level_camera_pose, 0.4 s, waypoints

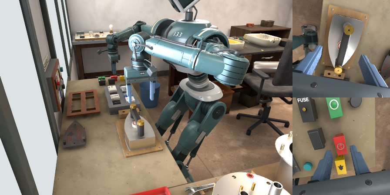R -220 488 1377, -1 100 0, -32 0 95, 36. L -22 365 726, 0 100 0, -96 0 -26, 75. Base. Camera 560, 0 45 89, 100 0 0
R445622594499600500468500595036 L495591432500600500404500474075 B500500500

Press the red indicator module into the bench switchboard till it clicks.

R445629594499600500469500595036
